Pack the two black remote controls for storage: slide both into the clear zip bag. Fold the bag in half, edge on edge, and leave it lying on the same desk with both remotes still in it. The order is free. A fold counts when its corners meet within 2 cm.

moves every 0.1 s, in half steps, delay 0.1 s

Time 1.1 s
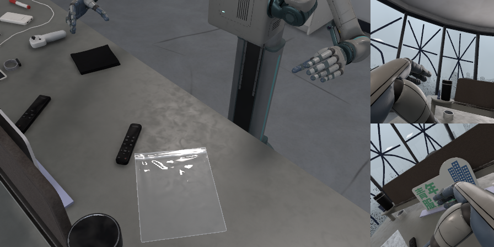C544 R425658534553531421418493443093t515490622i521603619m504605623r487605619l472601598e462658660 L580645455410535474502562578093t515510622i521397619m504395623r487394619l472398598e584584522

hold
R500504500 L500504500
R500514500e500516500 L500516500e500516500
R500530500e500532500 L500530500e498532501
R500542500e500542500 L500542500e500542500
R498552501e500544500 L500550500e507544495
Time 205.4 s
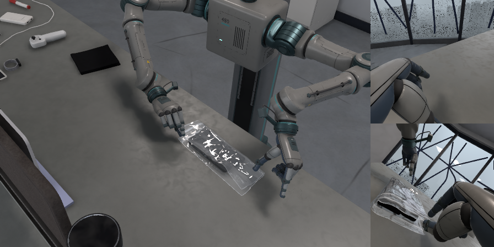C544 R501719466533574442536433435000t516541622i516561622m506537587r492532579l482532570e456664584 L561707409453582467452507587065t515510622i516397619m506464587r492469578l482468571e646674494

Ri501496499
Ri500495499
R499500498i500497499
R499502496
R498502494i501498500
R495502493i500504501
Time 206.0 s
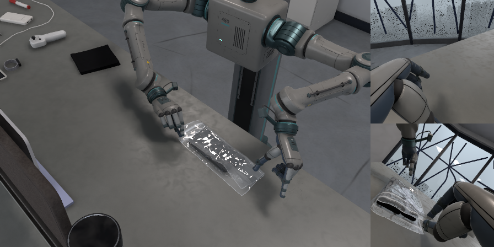C544 R500719465533574442536433435000t516540623i517557621m506537587r492532579l482532570e456664583 L561707409453582467452507587065t515510622i516397619m506464587r492469578l482468571e646674494

R494502491i499505501
R497502493i500497499
R497502493i500496499
hold
R499502498
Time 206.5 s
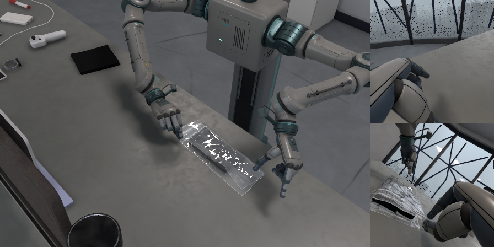C544 R499719463533574442536433435000t516541622i517556621m506537587r492532579l482532570e457664582 L561707409453582467452507587065t515510622i516397619m506464587r492469578l482468571e646674494

Ri500499500
hold
Rt500508497i501496499m500499499r500500499
Rt501522490i503483493m500498496r500499496l501499497
Rt504533481i506471485l501499496
Rt504534479i506469482m501498496r500499496l502499496
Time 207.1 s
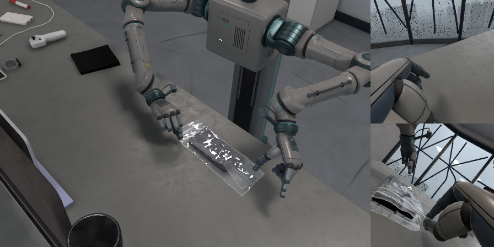C544 R499719463533574442536433435000t516543622i519552620m506537586r492531576l482532568e457665581 L561707409453582467452507587065t515510622i516397619m506464587r492469578l482468571e646674494

Rm501498496r500499496l502500496
R499500498i506471483m501498496r500499496l502500496
R497498497t505534479m500498496r500499496l501499496
R495498498t505535479m500498496r500499496l500499496
R490498497m500498496r500499496l500499496
R488498498i506471483r500499496
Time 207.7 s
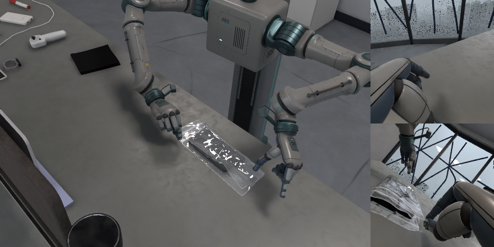C544 R499719463533574442536433435000t516543622i517551620m506537585r492529571l484530562e457664581 L561707409453582467452507587065t515510622i516397619m506464587r492469578l482468571e646674494

R486496501m501498496r500499496l501500498
R484494508t505534479r500500496l500501498
R482492516t504527484i505478488m501498496r500500496l500500497
R484492519t502518490i503486493m500498496r500500496l500500497
R486494519t500509495i501496497m500498496r500500496l500500496
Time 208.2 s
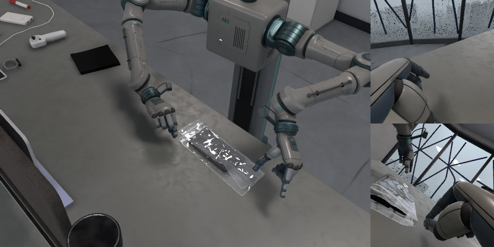C544 R495718465533574442536433435000t516543622i517552620m506537583r492529565l483530556e456662584 L561707409453582467452507587065t515510622i516397619m506464587r492469578l482468571e646675494

R490496517t500502498i501502500r500500496l500501499e497488514
R494496511t499502499i501502500m500499496r499501500l501501503
R496496506m501499496r499501503l501500507
Rm501499496r499501505l501500507
Ri500499500m500498498l500500506
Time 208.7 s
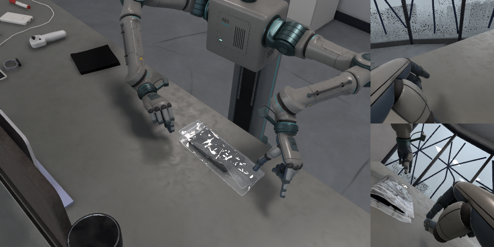C544 R492717468533574442536433435000t515543621i518556620m506536579r492529566l483531558e456660586 L561707409453582467452507587065t515510622i516397619m506464587r492469578l482468571e646675494

R500500500r500500502l500500505
Rt500503499i500498500m500498499
hold
Ri500498499
hold
Rm500499499
Rt499504499r500500499
Ri500498500
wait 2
Ri500497499
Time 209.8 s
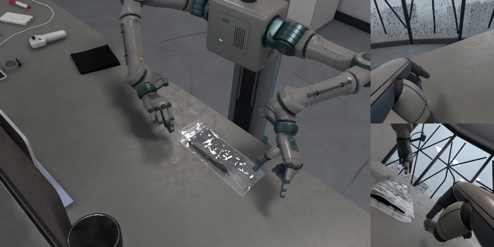C544 R492717468533574442536433435000t515542622i517554620m506535579r492529570l483530562e456660586 L561707409453582467452507587065t515510622i516397619m506464587r492469578l482468571e646675494

Rt500505498
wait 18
Rt500505499
hold
hold
Rt500506498
hold
R501500502t500502499i500501500m500499500r500500501l501501502
R503500503t499490500i498510502m500500504r500501503l500501504
R508500503t499480500i498518503m500501506r500500505l500501505
R512500504497500499500t499479500i498518502r499500505l499501505
R516500507i499512501r499501503l500501504
R518502508m500501502r500501502
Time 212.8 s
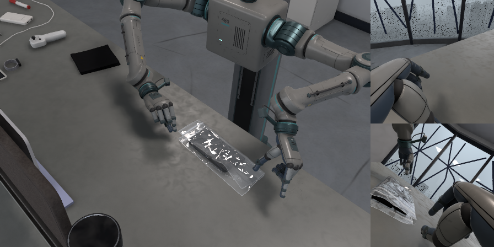C544 R494717469533574441536432436015t515524622i515572623m506535585r492530576l482532568e455662588 L561707409453582467452507587065t515510622i516397619m506464587r492469578l482468571e646675494

R518500508497500499500m500501502r500501502l500501502
R520500507l500501502
R520502507497500499500
R518502508
R517504506
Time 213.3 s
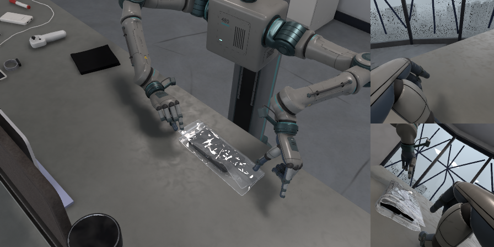C544 R500717471534572440535431437021t514520622i515575623m506536587r491531579l482533570e453665590 L561707409453582467452507587065t515510622i516397619m506464587r492469578l482468571e646675494

R519506503r500500499
R517506500
R514504499
R513502495
R512504493
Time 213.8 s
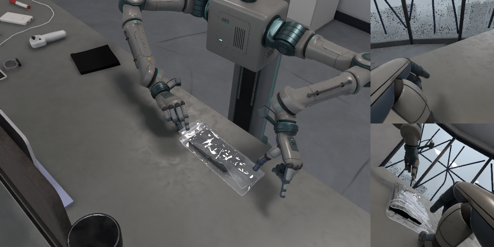C544 R504718472534572440535431437021t514520622i515575623m506536587r491531578l482533570e452668589 L561707409453582467452507587065t515510622i516397619m506464587r492469578l482468571e646675494

R512502491
R511500489
R508500488
R508500488e507500484
R510500487e507496486
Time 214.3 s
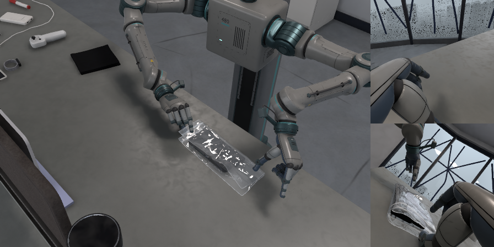C544 R507718469534572440535431437021t514520622i515575623m506536587r491531578l482533570e453670586 L561707409453582467452507587065t515510622i516397619m506464587r492469578l482468571e646675494

R510500487e506502487
R508498488
R508498488
R508500488
R506498489
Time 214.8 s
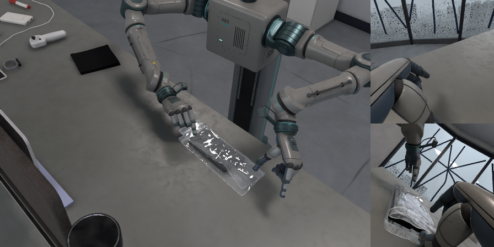C544 R510718465534572440535431437021t514520622i515575623m506536587r491531578l482533570e455670583 L561707409453582467452507587065t515510622i516397619m506464587r492469578l482468571e646675494

R503498492
R503498497
hold
hold
R501500497
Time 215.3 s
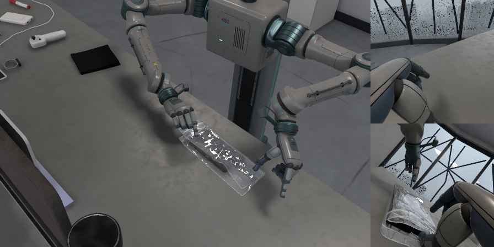C544 R510718464534572440535431437021t514520622i515575623m506536587r491531578l482533570e455670582 L561707409453582467452507587065t515510622i516397619m506464587r492469578l482468571e646675494

R503500497
R505500496499500498500
R504500494
R505502491
R507502491498500501500
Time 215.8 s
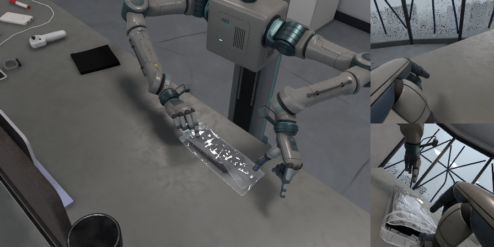C544 R511718463535572440535430437021t514520622i515575623m506536587r491531578l482533570e456671581 L561707409453582467452507587065t515510622i516397619m506464587r492469578l482468571e646675494

R507500491
R507500491
R507500491499500498500
R505500491
R502500495
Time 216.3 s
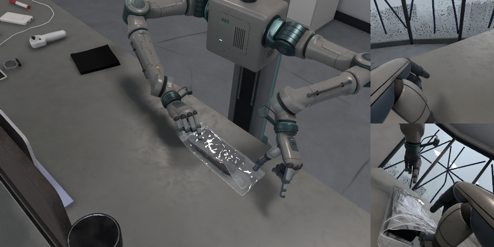C544 R513718460535571439534430438021t514520622i515575623m506536587r491531578l482533570e457673579 L561707409453582467452507587065t515510622i516397619m506464587r492469578l482468571e646675494

R503500497
hold
hold
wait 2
R499500503
R495500504
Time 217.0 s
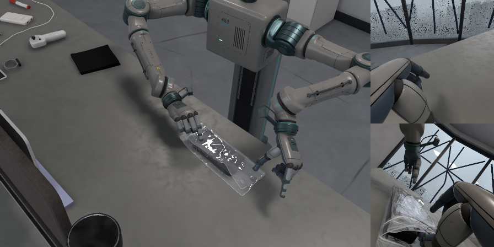C544 R514718460535571439534430438021t514520622i515575623m506536587r491531578l482533570e457673578 L561707409453582467452507587065t515510622i516397619m506464587r492469578l482468571e646675494

R492500507
R489500511
R487500511
R486500514
R485502517
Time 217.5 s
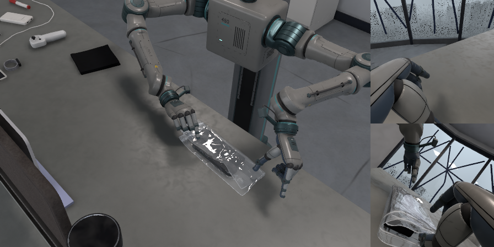C544 R511718463535571439534429438021t514520622i515575623m506536587r491531578l482533570e456672581 L561707409453582467452507587065t515510622i516397619m506464587r492469578l482468571e646675494

R483502517
R482500516
R482500516
R480500514
R480500514501500502500
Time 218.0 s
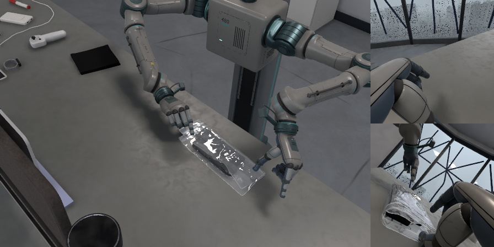C544 R506718467535571439534430438021t514520622i515575623m506536587r491531578l482533570e454670586 L561707409453582467452507587065t515510622i516397619m506464587r492469578l482468571e646675494

R478498515
R477496513503500501500
R475492508
R474490506503500501500
R475488503
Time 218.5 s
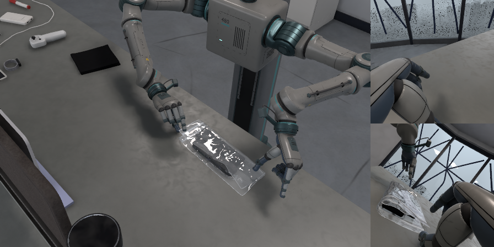C544 R499717470534572440535431437021t514520622i515575623m506536587r491531578l482533570e453665589 L561707409453582467452507587065t515510622i516397619m506464587r492469578l482468571e646675494

R479486502
R484490502503500501500
R489494500
R496498500
hold
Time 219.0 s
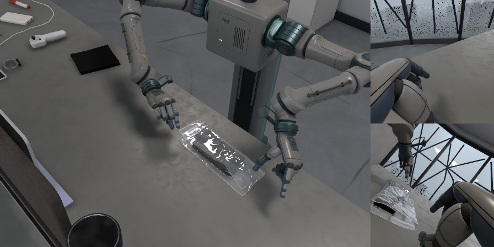C544 R495714470534573441536432436021t514520622i515575623m506536587r491531578l482533570e454661590 L561707409453582467452507587065t515510622i516397619m506464587r492469578l482468571e646675494

hold
R505500502500498500500
R509502507
R518504512497496499500
R524504516497494499500e498502505
R532506520497492499500e498502505
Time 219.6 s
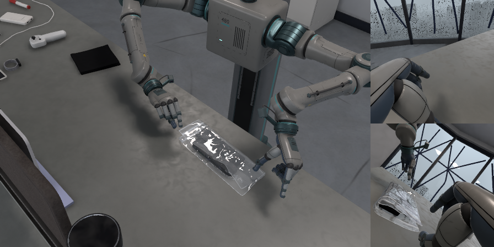C544 R499715473536572441537431438021t514520622i515575623m506536587r491531578l482533570e454662591 L561707409453582467452507587065t515510622i516397619m506464587r492469578l482468571e646675494

R535506523497492497500e496508506
R533508519497492497500e493516505
R531508513497494497500e494518502
R527508504497496497500e497518497
R525508499497498497500e498520494
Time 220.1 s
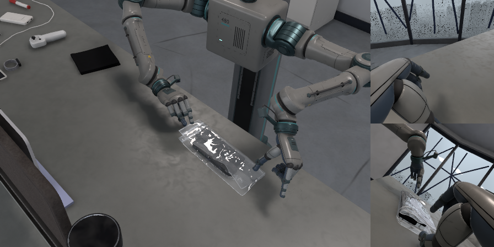C544 R508717477541570441539428442021t514520622i515575623m506536587r491531578l482533570e452666591 L561707409453582467452507587065t515510622i516397619m506464587r492469578l482468571e646675494

R521506494e499518492
R518504491497500499500e502512488
R515502488e502512488
R512502487e504508488
R512500487
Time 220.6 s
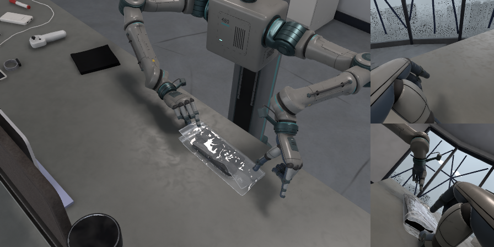C544 R513718474542568440539427444021t514520622i515575623m506536587r491531578l482533570e453669588 L561707409453582467452507587065t515510622i516397619m506464587r492469578l482468571e646675494

R512500487
R511500485
R511500485499500498500
R510500487
R507500491497500499500
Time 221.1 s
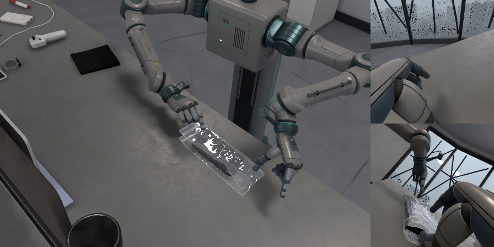C544 R515718471542568440538427444021t514520622i515575623m506536587r491531578l482533570e454670585 L561707409453582467452507587065t515510622i516397619m506464587r492469578l482468571e646675494

R506498493
R504498494
hold
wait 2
R500500500
R501500497
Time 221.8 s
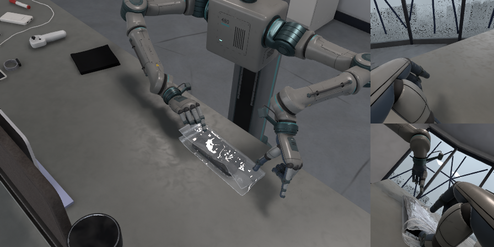C544 R517717469542567439538426445021t514520622i515575623m506536587r491531578l482533570e455672583 L561707409453582467452507587065t515510622i516397619m506464587r492469578l482468571e646675494

R504500494
R508500493
R508500493
R509500490
R508500488
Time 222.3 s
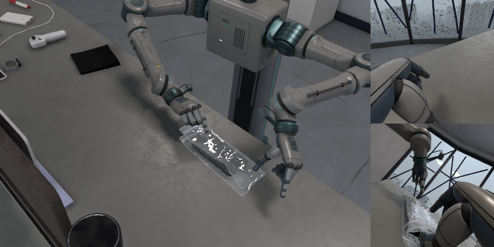C544 R518717467542567439538426445021t514520622i515575623m506536587r491531578l482533570e456672581 L561707409453582467452507587065t515510622i516397619m506464587r492469578l482468571e646675494

R509500490
R507500491
R505500491
R504500494
R503500497
